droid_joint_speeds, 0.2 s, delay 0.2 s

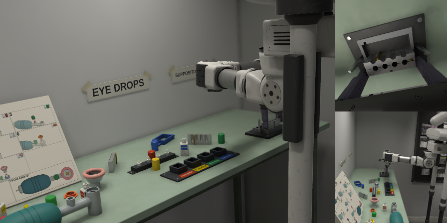R joints 11 91 94 84 86 87 -94, 589 -460 47, -4 1 -100, 0 -100 -1, 96. Torso joints 656. Base. Camera -300 870 485, 73 -64 -23, -67 -74 -8

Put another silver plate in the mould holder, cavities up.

[-0.01, 0.07, -0.06, 0.01, -0.06, 0.07, -0.01, 0.05, 0.001, 0.000, 0.000, 0.00]
